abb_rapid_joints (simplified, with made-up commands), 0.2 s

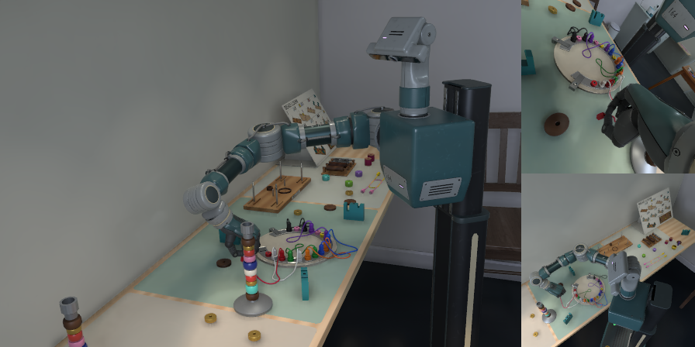R joints 87 14 -100 65 117 -106 -131, 511 -28 49, 2 -5 -100, -100 -8 -2, 0, tips 17 40 106, 19 50 108, 6 43 67, -10 40 59, -21 39 54. Torso joints 623. Base. Camera 679 1215 699, -17 -93 -32, -98 20 -6
MoveAbsJ [87.4,13.7,-100.0,65.1,116.6,-106.1,-131.0], v10, fine, tool0;
g_MoveTo 0.0;
Set_thumb [17.1,39.7,106.2];
Set_index [19.4,49.7,107.6];
Set_middle [6.4,43.4,67.3];
Set_ring [-9.9,40.2,59.5];
Set_little [-21.2,39.3,54.3];
Set_torso [623.4];
Set_base [0.0,0.0,0.0];

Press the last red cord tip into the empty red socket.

MoveAbsJ [85.6,23.1,-94.1,72.2,120.8,-100.3,-131.0], v200, fine, tool0;
g_MoveTo 0.1;
Set_thumb [19.7,54.2,97.1];
Set_index [23.0,35.7,97.5];
Set_middle [6.4,43.4,64.3];
Set_ring [-9.9,40.7,57.7];
Set_little [-21.2,40.3,52.3];
Set_base [-0.1,0.0,0.0];
